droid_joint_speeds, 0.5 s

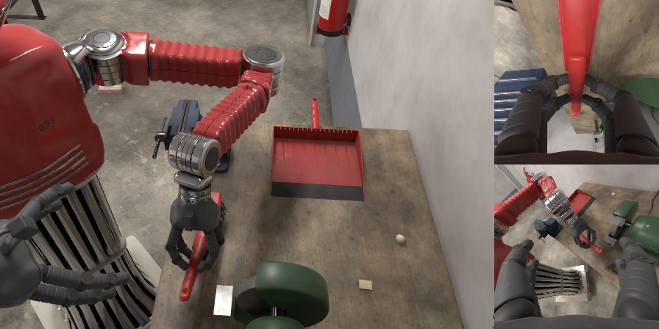R joints 86 28 -43 89 116 -90 80, 485 -20 374, -15 79 -60, 95 -4 -31, 126, tips 18 -74 147, 18 74 147, -18 74 147, -18 -74 147. L joints 83 53 -78 124 -101 76 109, 470 147 101, 26 -28 -92, 78 63 3, 15, tips 18 15 146, 18 -16 146, -18 -16 146, -18 15 146. Torso joints 448. Camera 842 -54 858, -49 45 -75, 66 75 1

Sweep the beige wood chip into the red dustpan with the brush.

[0.00, 0.00, 0.00, 0.00, 0.00, 0.00, 0.00, 0.00, 0.000, 0.000, 0.000, 0.000, 0.000, 0.000, 0.000, 0.000, 0.000, 0.000, 0.000, 0.000, -0.02, 0.11, 0.04, -0.17, 0.22, -0.07, -0.99, 1.00, 0.000, 0.000, 0.000, 0.000, 0.000, 0.000, 0.000, 0.000, 0.000, 0.000, 0.000, 0.000, 0.001]
